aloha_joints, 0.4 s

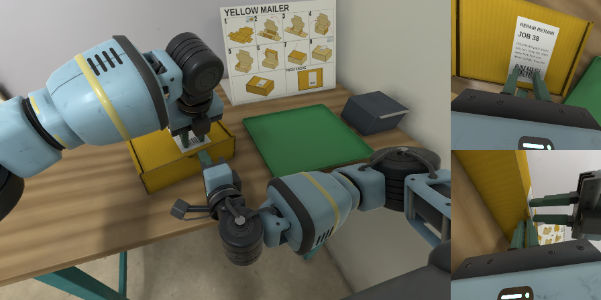R joints 93 31 -96 124 -23 -91 2, 541 -72 886, 99 8 -13, 13 2 99, 6. L joints 120 -2 -84 69 72 -94 84, 586 -58 909, 26 7 -96, 24 -97 0, 30. Torso joints 354. Base. Head -17 46. Camera 208 -23 1256, 67 -20 -72, -29 -96 0
[2.094, -0.043, -1.470, 1.199, 1.251, -1.634, 1.465, 0.27, 1.630, 0.535, -1.677, 2.165, -0.408, -1.580, 0.041, 0.05, 0.354, 0.000, 0.000, 0.000, -0.295, 0.802]

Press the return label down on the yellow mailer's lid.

[2.083, -0.047, -1.469, 1.198, 1.265, -1.638, 1.464, 0.27, 1.631, 0.528, -1.670, 2.152, -0.390, -1.581, 0.035, 0.09, 0.353, 0.000, 0.000, 0.000, -0.294, 0.803]
